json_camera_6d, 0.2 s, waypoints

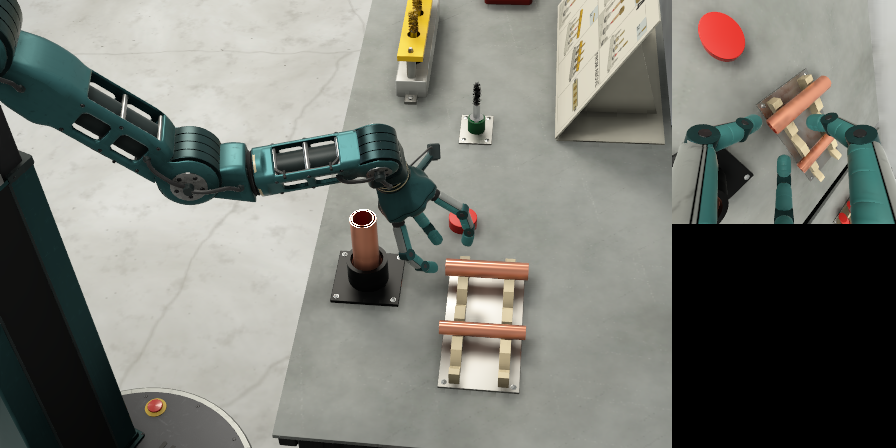R 169 35 1686, 56 71 43, 24 36 -90, 60, tips 0 -38 153, 33 19 153, -33 19 153. Base. Camera 1308, -8 -70 -71
{"arm": {"position": [0.169, 0.035, 1.686], "rotation": [0.792, -0.609, -0.027, 0.243, 0.357, -0.902], "gripper": 0.060, "thumb": [0.000, -0.038, 0.153], "index": [0.033, 0.019, 0.153], "middle": [-0.033, 0.019, 0.153]}, "base": [0.000, 0.000, 0.000]}

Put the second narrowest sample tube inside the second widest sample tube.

{"arm": {"position": [0.175, 0.042, 1.694], "rotation": [0.778, -0.628, -0.017, 0.257, 0.343, -0.904], "gripper": 0.060, "thumb": [0.000, -0.038, 0.153], "index": [0.034, 0.019, 0.152], "middle": [-0.033, 0.020, 0.153]}, "base": [0.000, 0.000, 0.000]}
